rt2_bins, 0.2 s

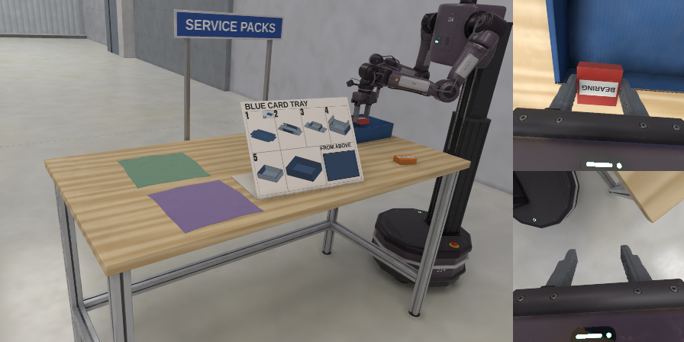R 362 -203 116, 0 0 -100, 99 -17 0, 60. L 555 190 107, 0 0 -100, -88 -47 0, 55. Base. Camera 1262 1885 533, -14 -92 -37, -99 12 7

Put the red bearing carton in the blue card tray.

0 128 128 128 128 128 128 117 128 118 119 128 128 128 140 128 128 128
